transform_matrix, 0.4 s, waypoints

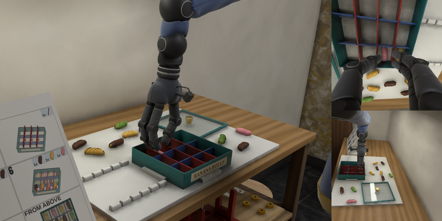R 676 -36 72, 0 10 -99, -3 99 10, 27, tips 0 -24 178, 15 23 180, -15 26 181. Base. Camera -30 718 533, 63 -69 -34, -72 -69 5
matrix: -1.000 -0.027 0.002 0.676 -0.026 0.994 0.102 -0.036 -0.004 0.102 -0.995 0.072; gripper: 0.027; thumb: 0.000 -0.024 0.178; index: 0.015 0.023 0.180; middle: -0.015 0.026 0.181
base: 0.000 0.000 0.000

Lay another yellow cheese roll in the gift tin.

matrix: -1.000 -0.026 -0.001 0.677 -0.026 0.995 0.099 -0.038 -0.002 0.099 -0.995 0.092; gripper: 0.016; thumb: 0.000 -0.019 0.177; index: 0.015 0.017 0.178; middle: -0.015 0.017 0.178
